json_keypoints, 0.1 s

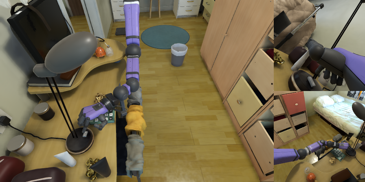R 722 -212 810, 53 -55 -64, 46 -45 76, 0, tips 62 56 51, 18 51 120, 6 36 87, -9 32 79, -20 33 72. Base. Camera 1018 61 1395, -66 -5 -75, -1 100 -6
{"arm": {"points": [659.1, -145.1, 887.6, 717.7, -207.0, 802.5, 726.9, -216.0, 817.8], "thumb": [62.5, 56.3, 50.8], "index": [17.6, 50.6, 119.5], "middle": [6.2, 36.4, 86.8], "ring": [-8.7, 31.8, 78.5], "little": [-20.1, 32.6, 72.4]}, "base": [0.0, 0.0, 0.000]}

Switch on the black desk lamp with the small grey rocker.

{"arm": {"points": [667.0, -148.3, 873.7, 725.8, -209.9, 788.5, 735.0, -219.0, 803.8], "thumb": [62.4, 56.2, 50.7], "index": [17.4, 50.5, 119.7], "middle": [6.1, 36.2, 87.5], "ring": [-8.7, 31.7, 78.3], "little": [-20.0, 32.6, 72.3]}, "base": [-0.1, 0.0, 0.000]}
